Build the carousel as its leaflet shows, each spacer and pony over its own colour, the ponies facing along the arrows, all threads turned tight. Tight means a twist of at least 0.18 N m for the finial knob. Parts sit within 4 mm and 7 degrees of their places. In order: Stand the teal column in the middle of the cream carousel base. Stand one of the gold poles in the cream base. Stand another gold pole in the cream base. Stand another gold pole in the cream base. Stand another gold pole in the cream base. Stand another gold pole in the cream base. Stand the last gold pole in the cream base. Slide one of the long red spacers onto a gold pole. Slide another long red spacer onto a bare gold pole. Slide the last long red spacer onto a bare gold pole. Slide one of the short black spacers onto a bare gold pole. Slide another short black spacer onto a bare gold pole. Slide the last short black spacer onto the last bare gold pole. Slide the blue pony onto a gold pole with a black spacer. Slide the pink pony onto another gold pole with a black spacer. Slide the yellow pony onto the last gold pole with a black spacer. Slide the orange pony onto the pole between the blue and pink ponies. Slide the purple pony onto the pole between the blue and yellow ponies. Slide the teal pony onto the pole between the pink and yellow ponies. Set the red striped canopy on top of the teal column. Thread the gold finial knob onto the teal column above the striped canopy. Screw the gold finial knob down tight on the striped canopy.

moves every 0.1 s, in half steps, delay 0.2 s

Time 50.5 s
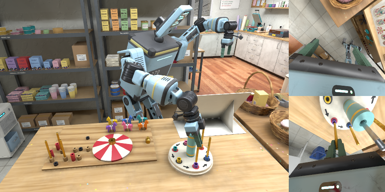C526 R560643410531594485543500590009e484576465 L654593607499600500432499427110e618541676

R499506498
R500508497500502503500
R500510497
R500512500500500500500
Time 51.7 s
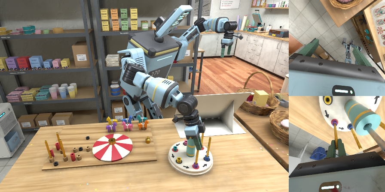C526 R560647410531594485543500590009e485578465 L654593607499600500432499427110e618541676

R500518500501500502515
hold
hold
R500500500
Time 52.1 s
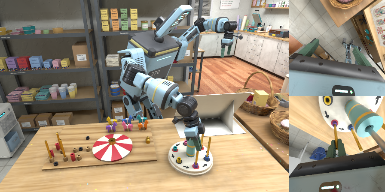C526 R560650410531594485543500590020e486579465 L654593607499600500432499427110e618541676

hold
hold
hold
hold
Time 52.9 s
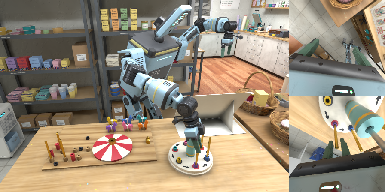C526 R560647410531594485543500590024e485577466 L654593607499600500432499427110e618541676

R458448504501496502500
R429464508502494506508
R408476511502492506500
R400484510504490505500e408496504
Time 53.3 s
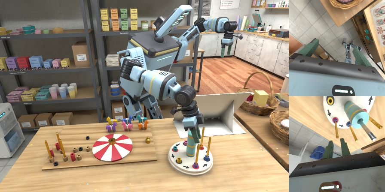C526 R553635410530594486541500591024e475570466 L654593608499600500432499427110e618541676

R397490509505490506500e409508508
R398494511503490508500
R398498511502490506500
R397500512502490506500
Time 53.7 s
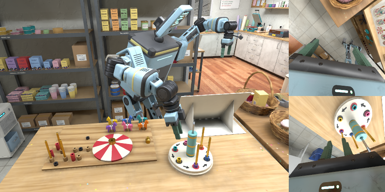C526 R531631413526596490535500594032e455570467 L654593607499600500432499427110e618541676

R397500512505490506500
R396500510503492508500
R397502509502492506500
R398504511502490506500
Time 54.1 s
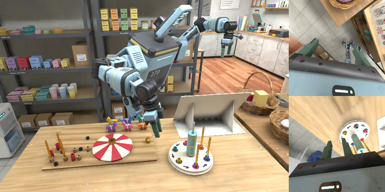C526 R509631415523597493528500596032e438574472 L654593608499600500432499427110e618541676

R398504511503490508500
R397504509503490508500
R397506509502490506500
R397506509500492507500
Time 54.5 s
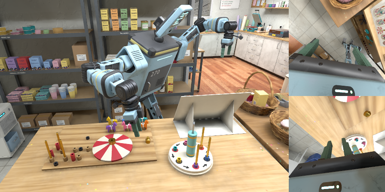C526 R486632417519598496521500598032e424582479 L654593608499600500432499427110e618541676

R396506510500492507500
R397506509500490507500e464536532
R397508509502490509500e471534531
R394508509502492509500e474530529
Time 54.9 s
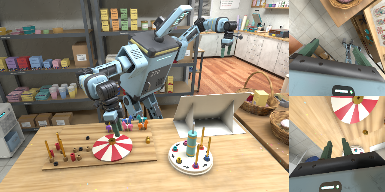C526 R463633420515599498514500599032e415592487 L654593608499600500432499427110e618541676

R396508508502492506500
R396510508500490507500
R397510509500490507500
R397510509500492507500
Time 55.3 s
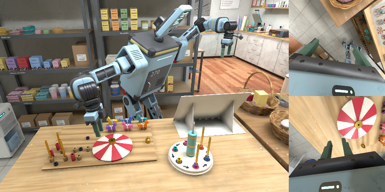C526 R440635422510599499506500600032e409599494 L654593608499600500432499427110e618541676

R397510509500492507500
R397512509500490507500
R397514509500490507500
R399516508500492507500
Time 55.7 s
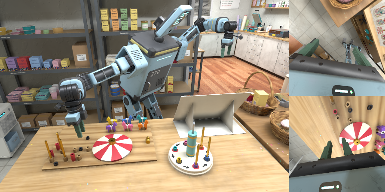C526 R418638424506600500499500600032e406602499 L654593608499600500432499427110e618541676

R412518506498492507500
R428520504499494506500
R458528501
R487536500500498503500
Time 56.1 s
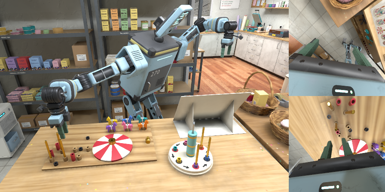C526 R397642426501600500493500600032e405603501 L654593608499600500432499427110e618541676

R499542498
R502540499
R502536499
R500530500
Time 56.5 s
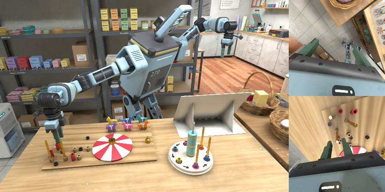C526 R394650426500600501491499600032e404605502 L654593608499600500432499427110e618541676

R500518500
hold
hold
hold
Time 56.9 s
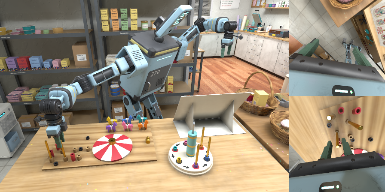C526 R394655426500600500491500600032e404606502 L654593607499600500432499427110e618541676

R498500501500500500492
R500502503499502498468
hold
R500500500500500500500
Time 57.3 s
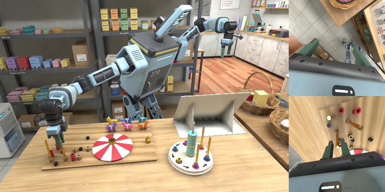C526 R394655426500600500492500600010e404606503 L654593607499600500432499427110e618541676

hold
R500498500
R500478500
R500458500
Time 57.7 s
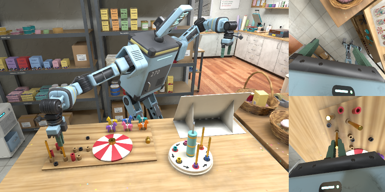C526 R394655426500600500492500600009e404606503 L654593607499600500432499427110e618541676

R508444501
R520440503
R548448507500498500500
R576462511500496500500e494492505
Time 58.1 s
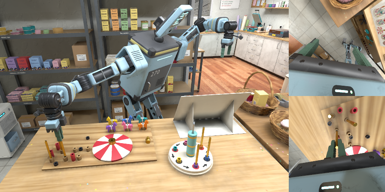C526 R396644427500600500492500600009e404604502 L654593608499600500432499427110e618541676

R592474514500496500500e493492508
R601482515502496499500
R602488516502494499500
R604492515500494500500
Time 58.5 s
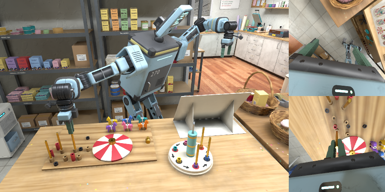C526 R414637430500600499489500599009e403603503 L654593608499600500432499427110e618541676

R604494515502496499500
R604494515502496499500
R604496515500494497500
R605498517499494498500
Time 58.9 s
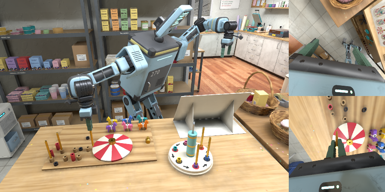C526 R434636433499600500486500599009e404603501 L654593608499600500432499427110e618541676

R604500515500496500500
R604500515502496499500
R604502515500494497500
R604502515
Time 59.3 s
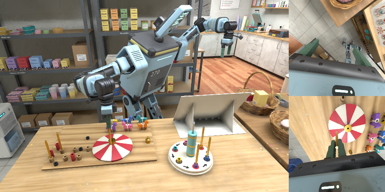C526 R460635436499600500482500598009e410597493 L654593608499600500432499427110e618541676

R602502516500496500500
R602502516502494499500
R602502514500494497500
R602504514499496498500
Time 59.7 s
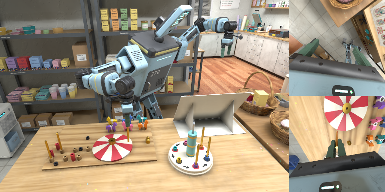C526 R482636440499600500478500597009e419588483 L654593608499600500432499427110e618541676

R604506515500496500500
R604506515500496500500e576458458
R602504514500494497500e581464465
R602506514500494497500e585466469
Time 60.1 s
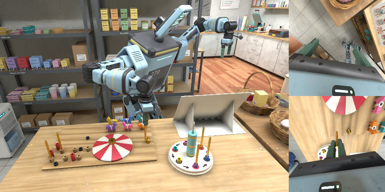C526 R502636443499600500475500597009e430578476 L654593608499600500432499427110e618541676

R602506514499496498500e594470472
R602508516500496500500e592474479
R602508516500496500500e595480484
R602510514499496498500e596490488
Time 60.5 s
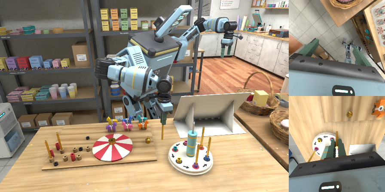C526 R527638447499600500471500596009e455570468 L654593608499600500432499427110e618541676

R600512513499494498500
R592514514
R572514509499496498500
R545516507
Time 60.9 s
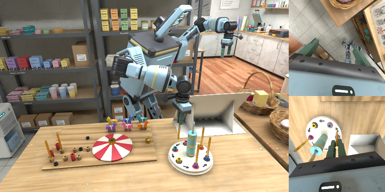C526 R549641450500600500468500595009e476568466 L654593607499600500432499427110e618541676

R520510503
hold
hold
R500500500
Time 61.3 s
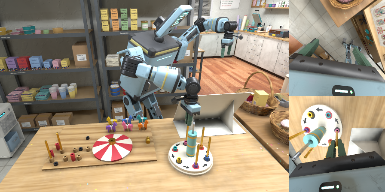C526 R555643451500600500467500594009e482569467 L654593607499600500432499427110e618541676

hold
R500504500
R498508501
R498512501
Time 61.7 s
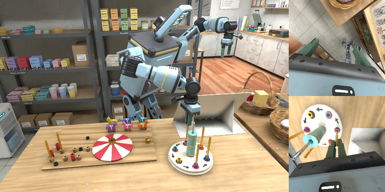C526 R555643451500600499467501594009e482569467 L654593608499600500432499427110e618541676

R498512501
R501512502
R501512502
R500510500
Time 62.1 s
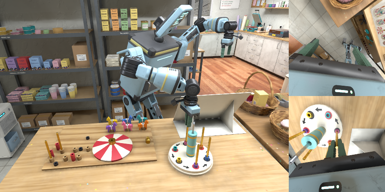C526 R555646451500600499467501594009e483570466 L654593607499600500432499427110e618541676

R500508500
R500504500
hold
hold
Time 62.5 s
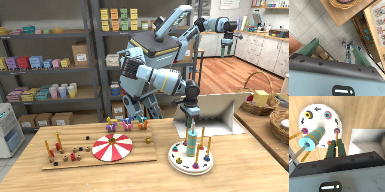C526 R555648451500600500467500594009e483570466 L654593607499600500432499427110e618541676

R500510500
R500518500501500502515e500518497
Re503514498
R499504498
hold
